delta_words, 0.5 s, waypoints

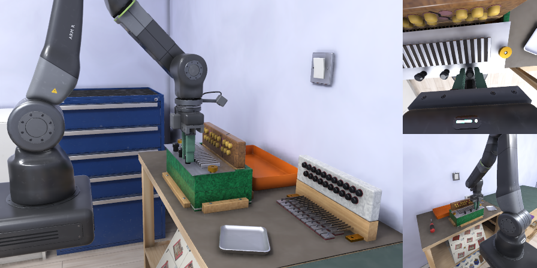R -31 269 886, 0 100 0, 33 0 -94, 21. Base. Camera 387, 0 23 97, 100 -1 0

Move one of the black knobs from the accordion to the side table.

R up 10 near 1 close 21
